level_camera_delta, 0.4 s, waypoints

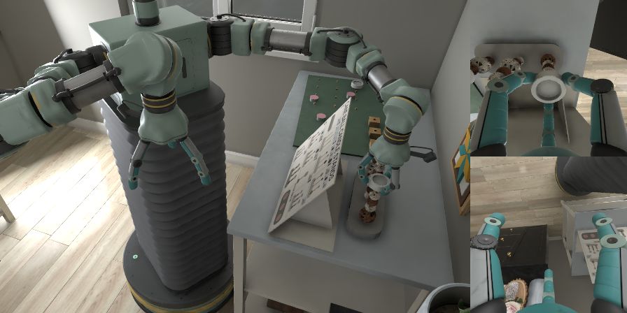R -135 487 543, 0 100 0, 82 0 58, 142, tips 0 -82 147, 71 41 147, -71 41 147. L 385 670 683, 0 100 0, 15 0 -99, 48, tips 0 32 146, 28 -16 146, -27 -16 146. Base. Camera 857, 0 65 76, 100 0 0

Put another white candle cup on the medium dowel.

R500500499500500500500 L501513501501500500486t500490497i487507496m514508495 B501500499
